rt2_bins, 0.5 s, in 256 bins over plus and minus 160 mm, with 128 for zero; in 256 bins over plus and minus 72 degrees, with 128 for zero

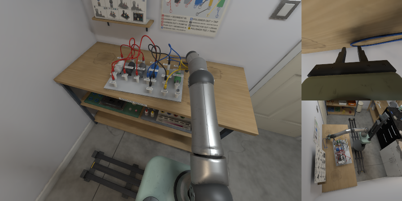R 905 90 831, 76 -21 -62, 26 97 0, 36. Base. Camera 2 173 1421, 56 19 -80, 32 -95 0

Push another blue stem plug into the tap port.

0 134 126 123 128 128 128 172 128 128 128
